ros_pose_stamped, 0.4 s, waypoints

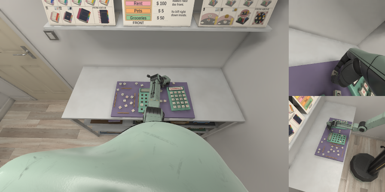R 785 59 880, 8 -4 -100, 86 -50 9, 8, tips 19 36 149, 21 74 151, 8 52 90, -14 48 79. Base. Camera 95 21 1754, 50 16 -85, 31 -95 0
pose: {position: {x: 0.7847, y: 0.0586, z: 0.8798}, orientation: {x: 0.865, y: 0.500, z: 0.025, w: 0.036}}
gripper: {position: 0.0083}
thumb: {thumb_x: 0.0193, thumb_y: 0.0359, thumb_z: 0.1492}
index: {index_x: 0.0208, index_y: 0.0744, index_z: 0.1506}
middle: {middle_x: 0.0079, middle_y: 0.0522, middle_z: 0.0899}
ring: {ring_x: -0.0137, ring_y: 0.0483, ring_z: 0.0794}
base: {forward: 0.0000, left: 0.0000, turn_left: 0.000}

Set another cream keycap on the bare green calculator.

pose: {position: {x: 0.7803, y: 0.0591, z: 0.9190}, orientation: {x: 0.871, y: 0.488, z: 0.024, w: 0.038}}
gripper: {position: 0.0000}
thumb: {thumb_x: 0.0204, thumb_y: 0.0525, thumb_z: 0.1438}
index: {index_x: 0.0229, index_y: 0.0593, index_z: 0.1451}
middle: {middle_x: 0.0079, middle_y: 0.0517, middle_z: 0.0847}
ring: {ring_x: -0.0137, ring_y: 0.0483, ring_z: 0.0745}
